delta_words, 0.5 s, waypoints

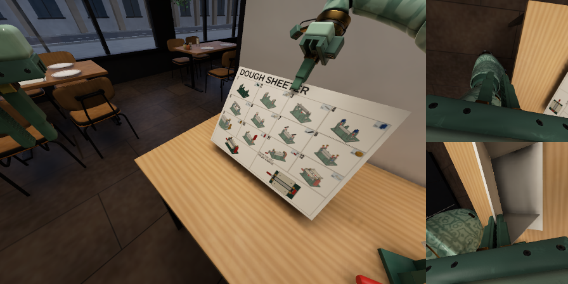R 227 145 386, -35 88 -32, 68 47 56, 3. L -257 131 160, 0 100 0, 79 0 62, 14. Base. Head 1 42. Camera 447, 0 67 74, 100 0 0

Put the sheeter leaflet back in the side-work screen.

R right 11 down 28 away 9 ccw 5 tipleft 1 close 3 L near 1 cw 1 B500500501
